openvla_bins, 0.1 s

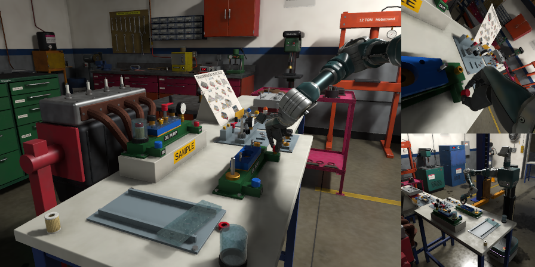R 263 46 1027, 15 88 45, -27 -40 87, 7, tips 15 30 124, 15 61 125, 7 44 66, -10 41 59, -22 40 54. Base. Camera 392, -1 -96 -28

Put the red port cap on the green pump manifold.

128 129 128 128 128 128 0 128 128 128 128 128 128 128 128 128 128 128 128 128 128 128 128 128 128
